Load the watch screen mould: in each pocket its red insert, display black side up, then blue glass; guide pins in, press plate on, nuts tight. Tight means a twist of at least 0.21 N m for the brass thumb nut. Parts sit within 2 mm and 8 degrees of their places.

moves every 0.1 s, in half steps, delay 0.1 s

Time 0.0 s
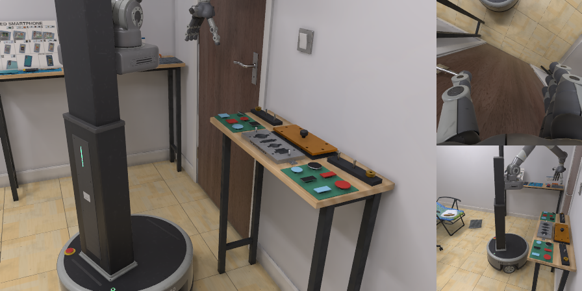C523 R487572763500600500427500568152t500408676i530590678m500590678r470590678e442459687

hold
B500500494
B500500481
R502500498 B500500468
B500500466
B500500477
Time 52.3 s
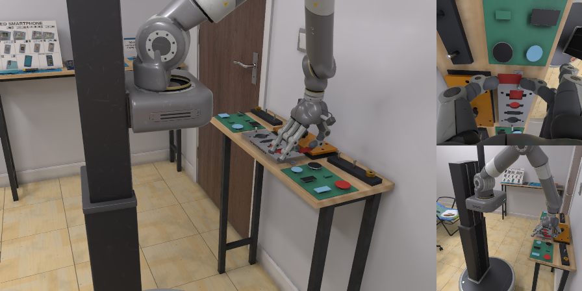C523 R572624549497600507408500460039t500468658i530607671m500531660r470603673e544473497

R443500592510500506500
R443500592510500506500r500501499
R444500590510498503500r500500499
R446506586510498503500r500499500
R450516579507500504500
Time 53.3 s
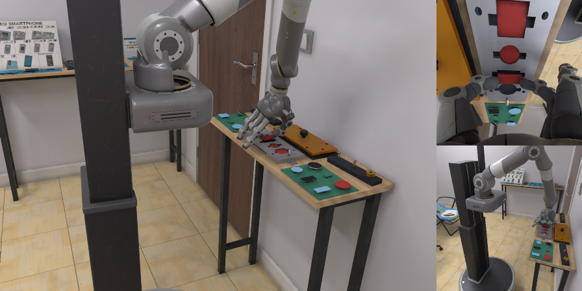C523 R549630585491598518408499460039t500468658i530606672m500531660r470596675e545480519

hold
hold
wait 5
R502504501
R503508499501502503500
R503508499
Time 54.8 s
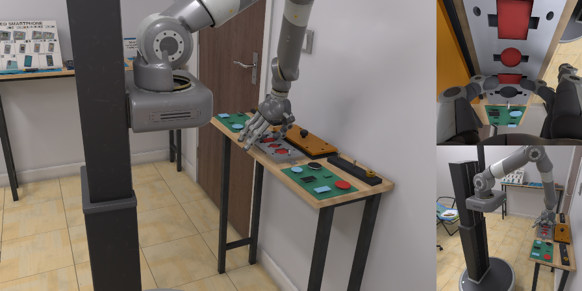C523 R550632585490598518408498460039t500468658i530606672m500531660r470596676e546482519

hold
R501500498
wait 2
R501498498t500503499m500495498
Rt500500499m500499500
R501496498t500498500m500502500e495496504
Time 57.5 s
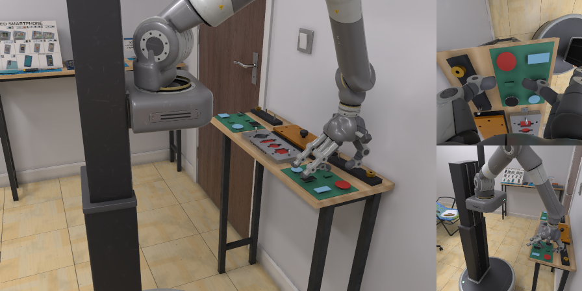C523 R592625511499600501403499476048t500463658i530625657m500535661r470624657e545475478

R509520484
R501516498
R500508500
hold
hold
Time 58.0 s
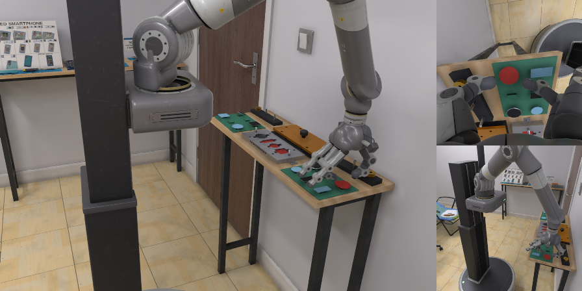C523 R595629507500600500403500476048t500463658i530625657m500535661r470624657e547479475

hold
hold
hold
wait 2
R499514502500502500500
R499526502
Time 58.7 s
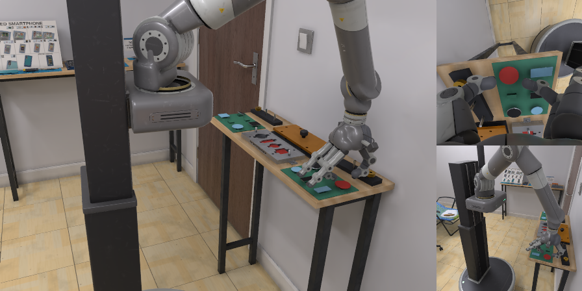C523 R595629507500600500403500476048t500463658i530625657m500535661r470624657e547479475

R502524501
R503516499
R498508499
hold
R500500500
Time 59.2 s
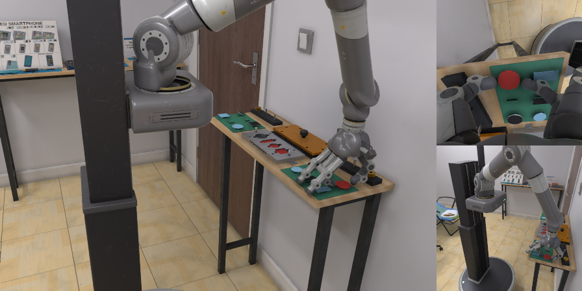C523 R594634507500600500403500477048t500463658i530625657m500535661r470624657e550482476

hold
Rt500504500m500496500
Rm500495500
hold
Rt500503500m500495500
Rm500499499
Rt500504499i500499501m500496498r500498502
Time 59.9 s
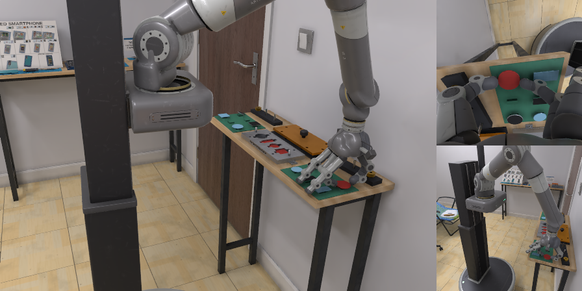C523 R595634507500600500403500477040t500467658i530625657m500530660r470624657e550482476

Rt500504500i500500499m500497500r500501500
Rt500501500i500500499m500498500
Rt500502499i500498502m500495499r500496503
Rt500504498i500496503m500492497r500493506
R500498500i500493505r500491507
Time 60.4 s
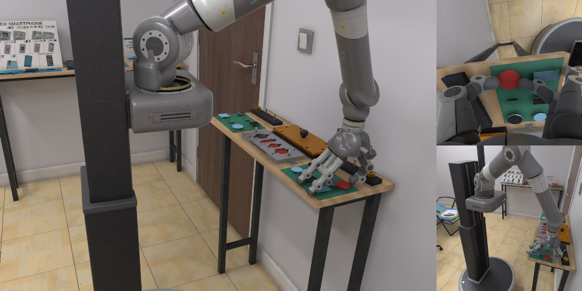C523 R595634507500600500403500477037t500469658i530620661m500529660r470623659e549482476

R500492500t500506498i500491507m500491497r500493505
R499482502i500492506m500491496r500495504
R497468505i500492505r500498501
R491458516i500493505
R475462543502498501500i500493504r500501499
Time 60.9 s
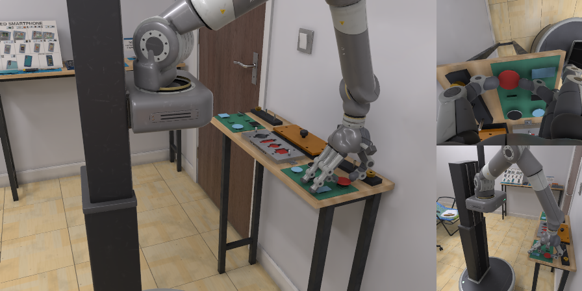C523 R594630508500600500403500477036t500468659i530610669m500528660r470607671e548480476

R459474571501496503500i500494504
R454488584501494503500i500498501
R451496589503494502500i500498501r500504497
R449500588505496503500
R449500588505496503500
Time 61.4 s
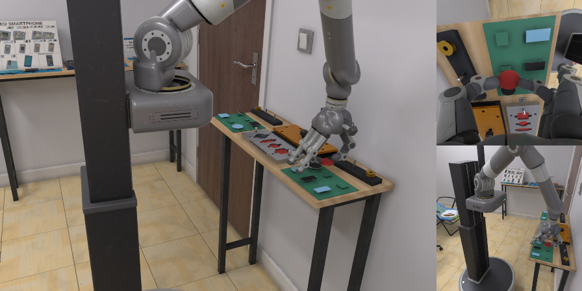C523 R584624526499600502404499473036t500468659i530603673m500528660r470603673e545473485

R449500588503494502500i500498501
R451500589503494502500
R450500591505494503500
R449500588506494501500
R449500588504494500500
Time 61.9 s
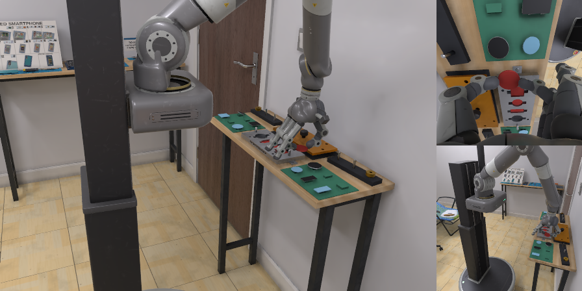C523 R570624551496600506405498469036t500468659i530601674m500528660r470602674e544473499

R449500588503494502500
R451500589503494502500
R451500589505494503500
R451500589506496501500
R450502587504496500500
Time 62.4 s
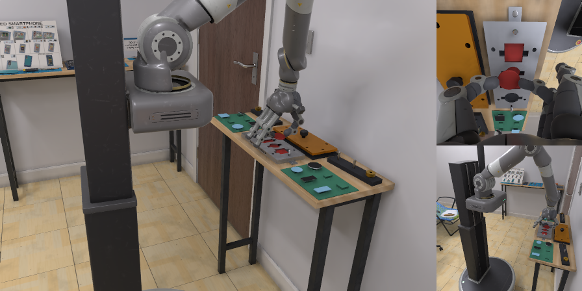C523 R556624576495599509407498463036t500468659i530601674m500528660r470602674e543475515

R454512580504494500500
R464522567
R477526540502498501500
R491524516
R499514502
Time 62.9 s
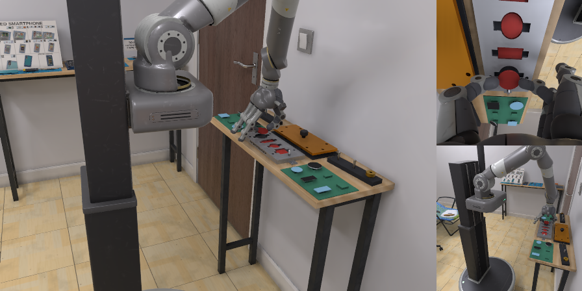C523 R545628596494599511408499460036t500468659i530601674m500528660r470602674e541481529

R501508498
hold
hold
hold
hold
R500500500
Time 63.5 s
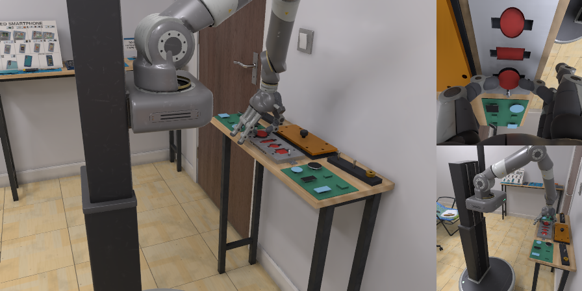C523 R544631596494599512408499460036t500468659i530601674m500528660r470602674e541482530

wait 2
R500504500
R500508500
R500508500
R500506500
hold
R499500497
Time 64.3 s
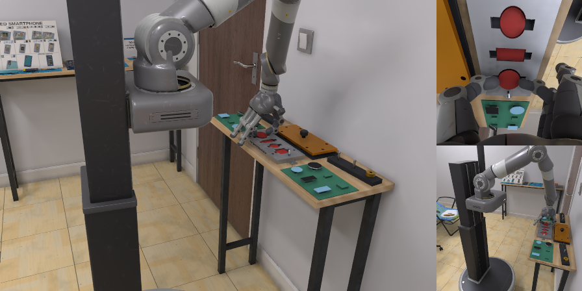C523 R545632596494599512408499460036t500468659i530601674m500528660r470602674e542484531

R500500496
R503500495
hold
hold
hold
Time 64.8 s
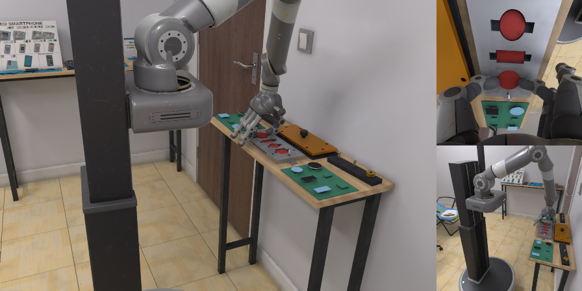C523 R545632595494599512408499460036t500468659i530601674m500528660r470602674e542483530

Rt500504498i500499500m500493498r500505497
R500498500t500501499m500498499r500502499
R500496500t500499500i500501500m500501500r500501500
R500492500t500498500i500501500m500502500r500499500
R500476504t500496500m500504500
R498460515498500499500t500495500i500508495m500506500r500509495
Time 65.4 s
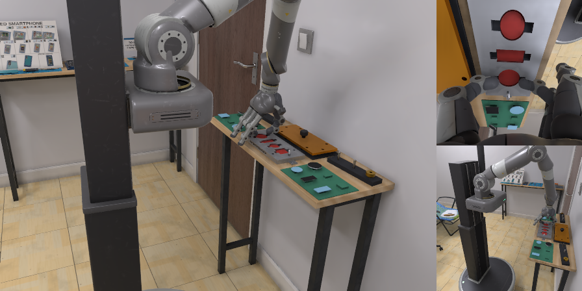C523 R545631595494599512408499460038t500468659i530601674m500529660r470601674e542483530

R495462548495502497500i500516489r500516490
R492476586491502495500i500517488r500516489
R489490607489502496500i500513490r500513490
R489500611489502496500i500510492r500510492
R490506605491502495500r500507494
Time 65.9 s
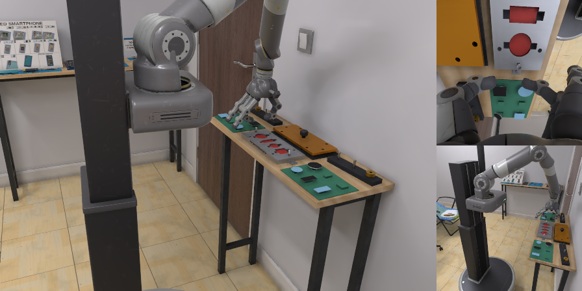C523 R543624615497600505408499462048t500463658i530618662m500534660r470619662e536484540

R491510592492502493500i500505496
R494518559
R499524525r500502498
R502518504
R501508498
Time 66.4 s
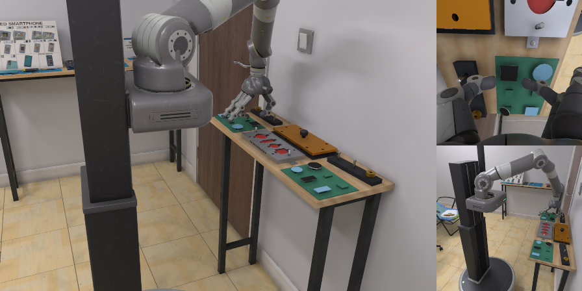C523 R542629632500600500407499463048t500463658i530625657m500534660r470622660e530496556

Rr500504496
hold
R500500500
hold
R500500500
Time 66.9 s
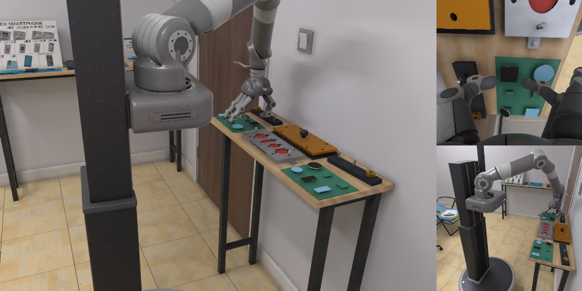C523 R542629632500600500407500463048t500463659i530625657m500534660r470622659e530497556

hold
hold
R498512499t500501500m500498499r500502498
R498524499498500499500t500505499i500497503m500491497r500499500
R500526500t500502499i500499501m500496499r500502498
R499518502t500506497i500497503m500490497r500501499
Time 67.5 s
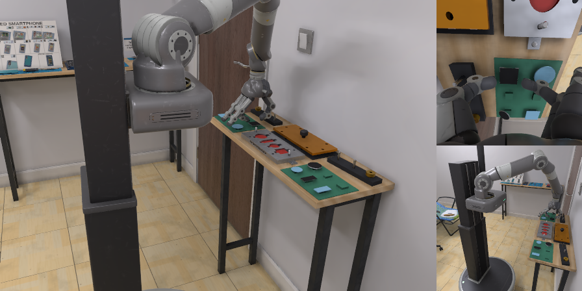C523 R542632632500600500407500463045t500464658i530624657m500532659r470621661e530499557

Rt500499500i500501499m500503502
R501502498m500504502r500503497
Rt500498501i500502498r500505496
hold
Rt500506500m500495500r500506494
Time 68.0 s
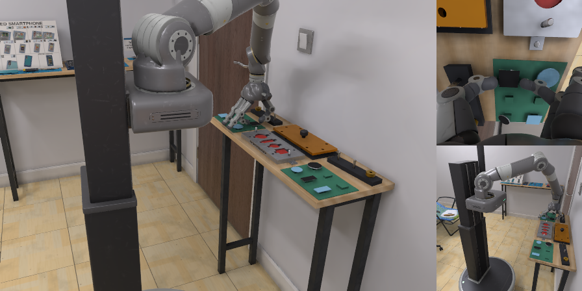C523 R542634632500600500407500463042t500466658i530624658m500531660r470618663e530500558

Rt500507500m500495500
Rt500507500m500495500
Rm500495500
Rt500503500m500495500
Rt500499499i500499501m500497499r500505496
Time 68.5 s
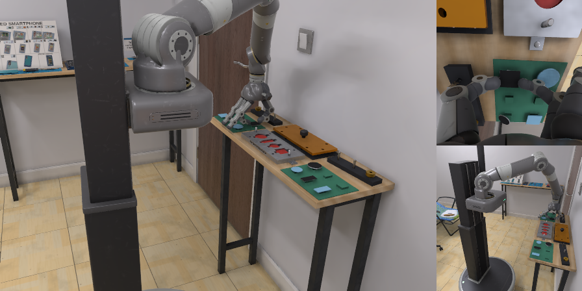C523 R542634632500600500407500463032t500472658i530624657m500527660r470619662e530500558

Rt500501498i500495504m500495497r500502498
Rt500502498i500493506m500494497r500498502
R500498500t500505498i500493506m500493497r500494505
R500490500t500506498i500492506m500492498r500493505
R501480498i500492506r500493505
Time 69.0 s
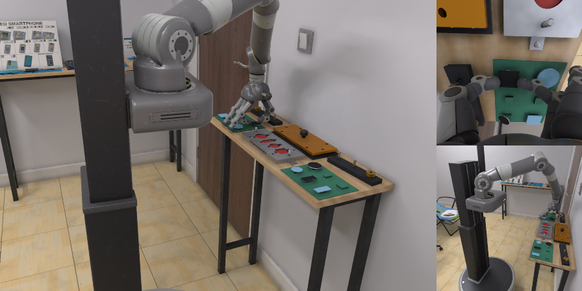C523 R542634632500600500407500463032t500470658i530619662m500525660r470617664e530500558

R502464492i500492506r500494504
R505454480i500492505m500492497r500493504
R512462447503500502500i500492505r500493504
R521476415505500503500i500494504r500493504
R527488398507498504500i500493504r500493504
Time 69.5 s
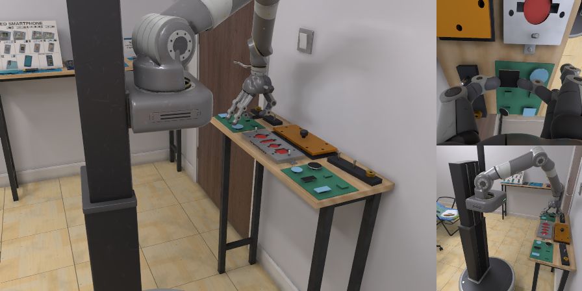C523 R543625626500600501407500462032t500471658i530607671m500526661r470606671e531491552

R527496393506498506500
R526500395506498506500i500498501r500495502
R525500397505500503500i500498501
R526500395505500503500i500498501r500497501
R526500395506498506500r500496501
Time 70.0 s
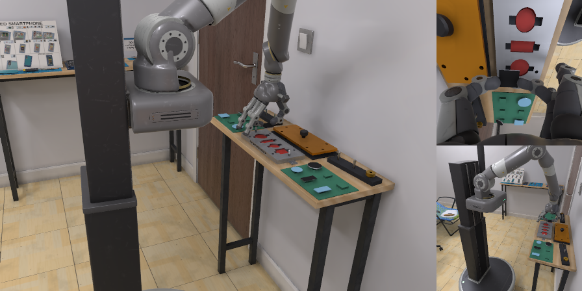C523 R550624597497600507408500461032t500471658i530601674m500526661r470598675e539479530

R528502396506498506500
R527502398505500503500
R522510406505500503500e513494429
R518522420
R511528453501500503500
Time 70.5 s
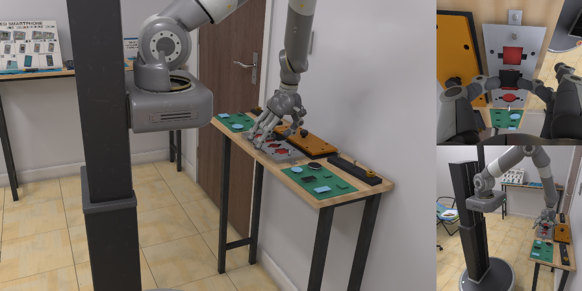C523 R557625569494599513408499460032t500471658i530599675m500526661r470594676e544475507

R504526486
R500518500
R499508502
R499502502
hold
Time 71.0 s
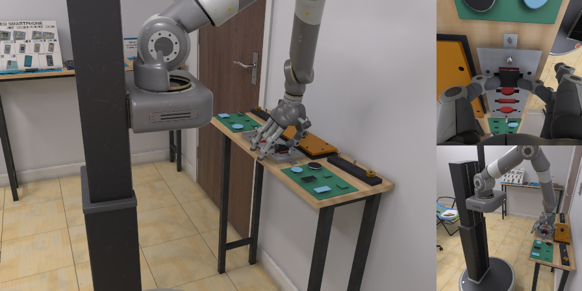C523 R558630563492599514408498460032t500471658i530599675m500526661r470594676e547478504

hold
R500500500
hold
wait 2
R500504500501498498500
R500508500
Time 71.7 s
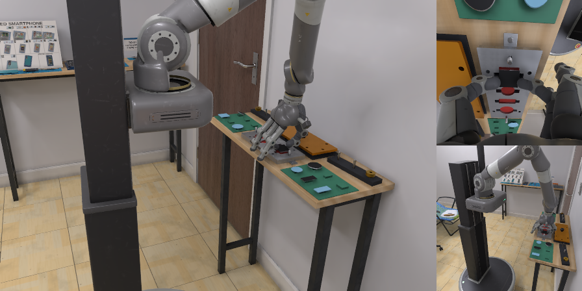C523 R558631564493599514408499460032t500471658i530599675m500526661r470594676e547478505

R498508499
R500506500
hold
R503502499
R504500498
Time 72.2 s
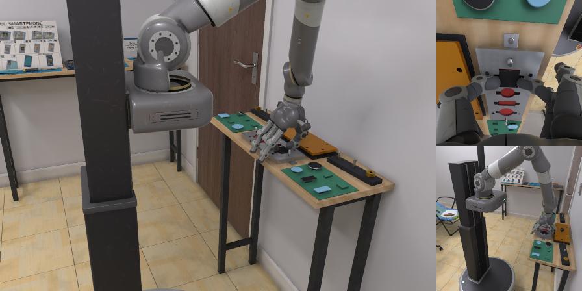C523 R558632564493599514409499460032t500471658i530599675m500526661r470594676e548479506

R502500497
hold
R501500498
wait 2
R500498500t500504498i500499500m500494497
R500496500t500501499m500498499
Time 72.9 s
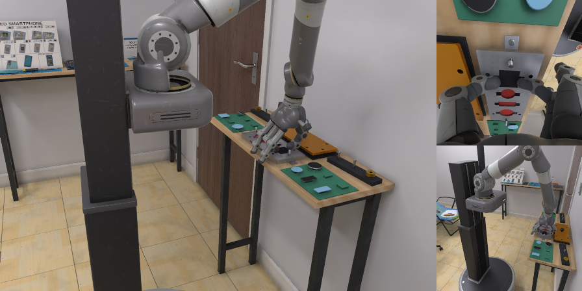C523 R559632563493599514409499460032t500471658i530599675m500526661r470594676e548479505

Rt500499500i500501500m500501500
R500494500t500498500i500501500m500502500
R499476502t500496500m500504500
R497460510500504500500t500492501i500508495m500509500r500510495
R487464543498518503500t500494500i500514491r500516492
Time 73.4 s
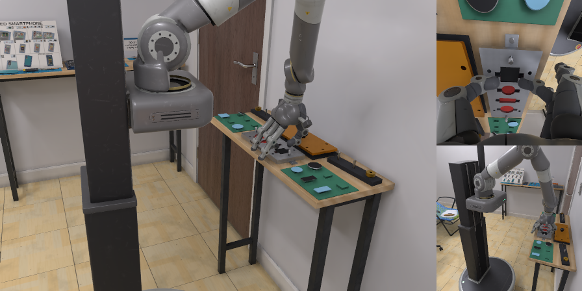C523 R559628564493599514408499460036t500469658i530599675m500528661r470594676e547478504

R480476579493532508500i500515490r500522488
R477490600491540508500i500515489r500516490
R475496603489544507500i500513490r500514490
R472500601489546507500i500510492m500500499r500509492
R473500602490546506500i500506495r500507494
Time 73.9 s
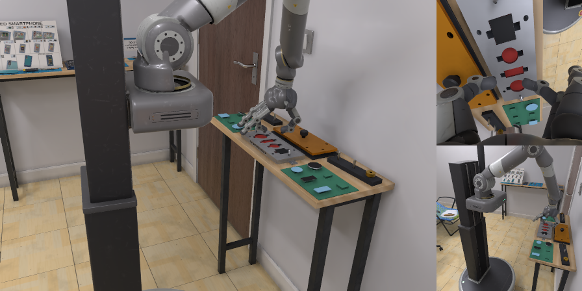C523 R553624586491599509401491494048t500464658i530620661m500535661r470619662e542477519

R475500603490546506500
R473500602488544505500
R474500601488544505500i500501499r500501499
R473500602489544503500
R476500602489544503500
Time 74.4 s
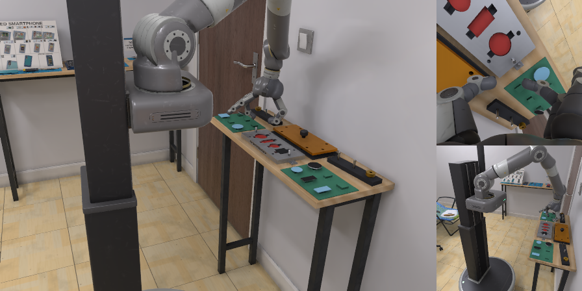C523 R546624615488599502409488539048t500464658i530624657m500535660r470624657e535485543

R475500603489544503500
R474500601488546500500
R475500599488544500500
R477500593490540501500
R482500584491536499500
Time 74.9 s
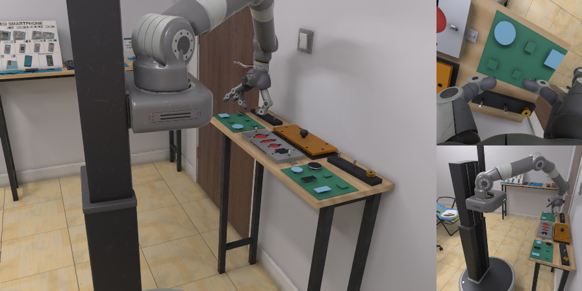C523 R538624643485599496434493575048t500464658i530625657m500535660r470624657e523501564

R485500570494530499500
R486502552496522500500
R491506539496516500500
R492508534496514500500
R492508534497514498500
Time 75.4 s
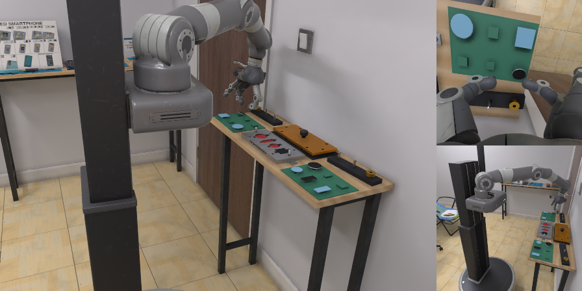C523 R534625659484598492454499589048t500464658i530625657m500535660r470624657e513521576

R490510529498512499500
R494516515
R497518505
R499512502
R497506501
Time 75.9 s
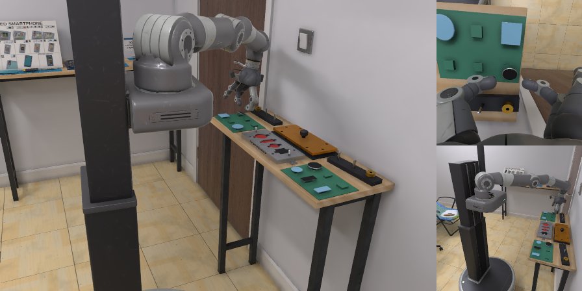C523 R532629664484598492460501592048t500464658i530625657m500535660r470624657e507539580

R499502502
hold
hold
R501500498
hold
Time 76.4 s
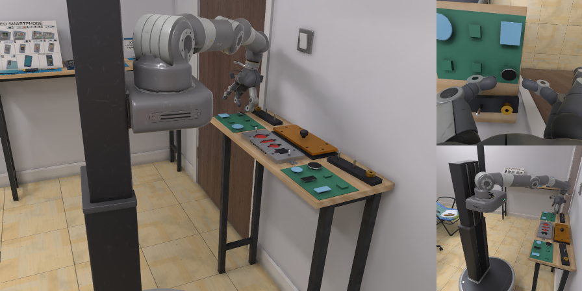C523 R532629664484598492460501592048t500464658i530625657m500535660r470624657e507540580

hold
hold
R497512498502500501500t500499501m500499500
R492524498503502502500t500504500i500497503m500492498r500497503
R495524497503502502500t500502500i500501500m500496500r500501500
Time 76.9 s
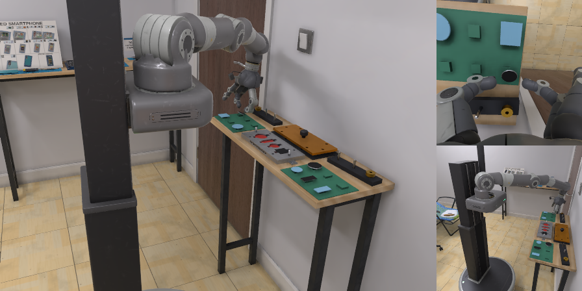C523 R532631664483598493460500592048t500463658i530625657m500534660r470624657e508539580

R498516499t500505498i500498502m500493498r500499501
R498508499t500513495i500495505m500482493r500494505
Rt500501500i500501499m500501501r500501500
Rt500499501
Ri500504496
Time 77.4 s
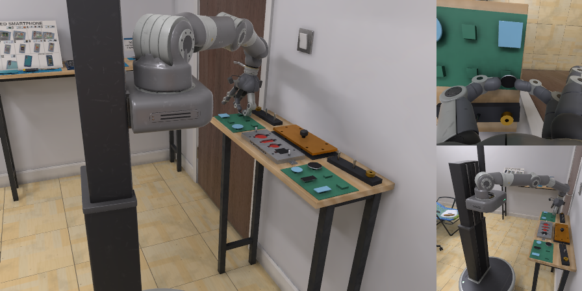C523 R531634663483598494461498592028t500471656i530622660m500523657r470622659e509538579

Rt500502501m500497502
Rt500506500m500496500
Rt500508500m500495500
Rm500495500
Rt500503500
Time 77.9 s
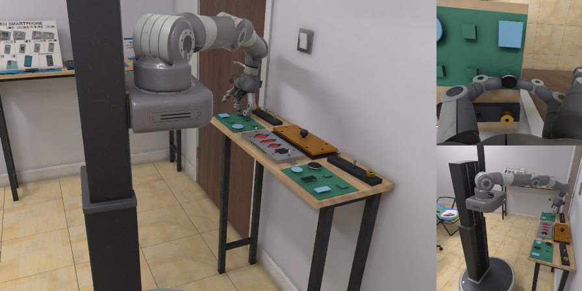C523 R531634663483598494461498592028t500474658i530624657m500525660r470624657e509538579

Rt500498499m500498499
Rt500500498i500496504m500495497r500496504
Rt500502498i500493506m500492496r500493506
Rt500503498i500493506m500493497
R500492500t500505498i500492506m500492497r500492506
